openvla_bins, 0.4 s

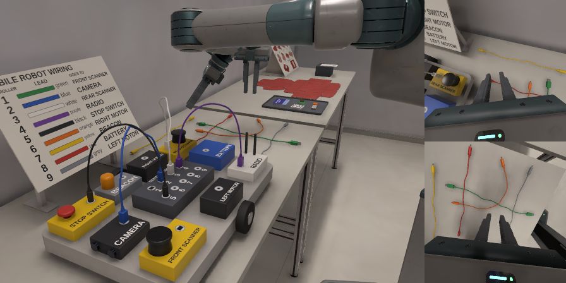R 152 -205 1375, -1 94 35, 94 13 -30, 25. L -81 -141 1285, -56 76 33, 1 -39 92, 25. Base. Camera 542, 0 -92 -39

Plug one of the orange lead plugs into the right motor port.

148 135 196 145 93 109 49 155 149 181 134 137 180 49 128 128 128
